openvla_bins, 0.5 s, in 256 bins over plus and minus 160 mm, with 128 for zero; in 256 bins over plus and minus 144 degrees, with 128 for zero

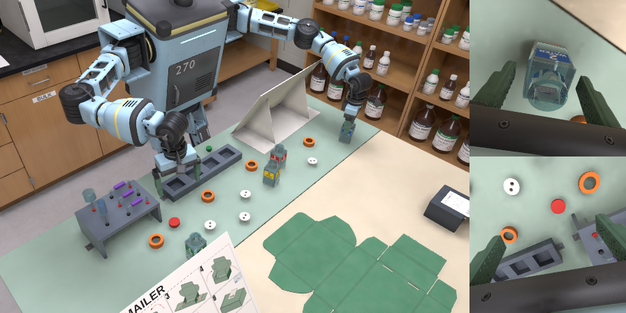R -167 83 1171, -1 76 65, -86 33 -39, 110. L 480 -126 1646, -2 76 65, -46 57 -68, 74. Base. Camera 1044, 2 -76 -65

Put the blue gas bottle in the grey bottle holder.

128 128 128 128 128 128 255 128 129 129 128 128 128 79 128 128 128
